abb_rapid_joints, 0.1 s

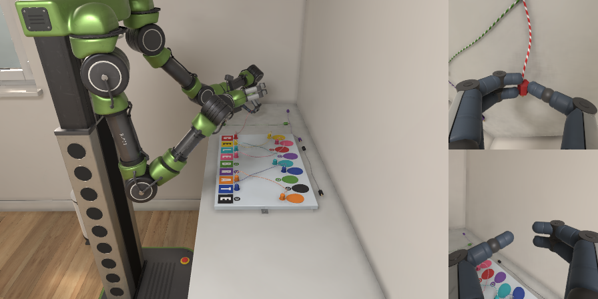R joints -15 0 138 60 -73 34, 518 37 1245, 82 55 13, 49 -81 32, 25, tips 0 -22 129, 12 21 130, -12 21 131. L joints 40 35 66 -29 -102 -80, 524 631 895, 22 -5 -97, -79 57 -21, 7, tips 0 14 129, 12 -9 130, -12 -13 130. Torso joints 647. Base. Camera 424 -1072 1629, -3 87 -50, 100 2 -3
T_ROB_R: MoveAbsJ [-14.8,-0.4,137.5,60.4,-72.8,33.8], vmax, fine, tool0;
T_ROB_R: g_MoveTo 25.2;
T_ROB_R: Set_thumb [0.0,-21.7,129.3];
T_ROB_R: Set_index [11.5,20.6,130.5];
T_ROB_R: Set_middle [-11.5,20.6,131.0];
T_ROB_L: MoveAbsJ [40.1,34.5,66.4,-29.0,-102.1,-79.6], vmax, fine, tool0;
T_ROB_L: g_MoveTo 7.5;
T_ROB_L: Set_thumb [0.0,13.8,128.6];
T_ROB_L: Set_index [11.5,-8.7,130.5];
T_ROB_L: Set_middle [-11.5,-12.8,130.2];
Set_torso [647.5];
Set_base [0.0,0.0,0.0];

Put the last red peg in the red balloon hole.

T_ROB_R: g_MoveTo 25.3;
T_ROB_R: Set_thumb [0.0,-22.1,128.9];
T_ROB_R: Set_index [11.5,20.7,130.4];
T_ROB_R: Set_middle [-11.5,20.3,130.9];
T_ROB_L: MoveAbsJ [42.0,28.1,80.3,-17.8,-107.6,-75.5], vmax, fine, tool0;
T_ROB_L: g_MoveTo 0.0;
T_ROB_L: Set_thumb [0.0,11.7,127.6];
T_ROB_L: Set_index [11.5,-6.0,129.2];
T_ROB_L: Set_middle [-11.5,-10.3,129.2];
Set_base [0.0,-0.1,0.0];
